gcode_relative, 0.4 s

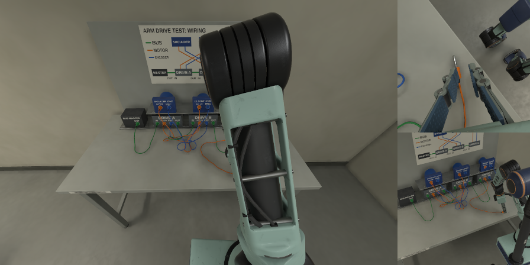R 373 -53 63, -10 -30 -95, -94 34 -1, 24. Base. Camera 3 139 664, 74 3 -67, 4 -100 0

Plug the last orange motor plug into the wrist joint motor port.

M100 (base) 34.4 4.6 0.0
